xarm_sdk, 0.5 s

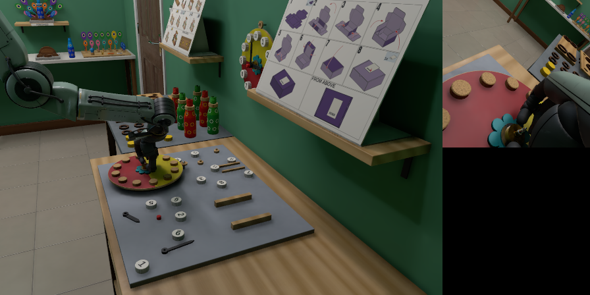R 491 -184 48, 1 0 -100, 45 89 0, 16, tips 22 32 129, 23 81 130, 8 53 89, -13 49 79. Base. Camera -303 -932 610, 79 45 -42, 51 -86 2
arm.set_servo_cartesian([490.8, -184.3, 47.7, 179.9, 0.7, 153.5])
arm.set_gripper_position(119)
arm.move_thumb(22.1, 31.6, 129.0)
arm.move_index(23.3, 81.0, 130.5)
arm.move_middle(8.3, 52.7, 89.0)
arm.move_ring(-13.1, 48.5, 79.2)
base.move(0.0, 0.0, 0.0)

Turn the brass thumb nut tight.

arm.set_servo_cartesian([490.9, -181.6, 48.4, 180.1, -0.2, 192.8])
arm.set_gripper_position(82)
arm.move_thumb(22.3, 32.3, 129.0)
arm.move_index(23.3, 77.2, 130.6)
arm.move_middle(8.3, 52.7, 88.6)
arm.move_ring(-13.2, 48.5, 79.3)
